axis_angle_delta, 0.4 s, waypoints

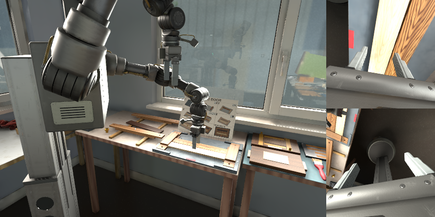R 379 -80 477, 0 0 -100, 0 -100 0, 110. L 596 142 66, 0 0 -100, 64 77 0, 62. Base. Camera 192 -791 593, 21 93 -30, 98 -22 0

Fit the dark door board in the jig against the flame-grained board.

right position: 0.0 0.1 0.0
left position: -1.3 -1.5 0.6
base: 0.0 0.0 0.0
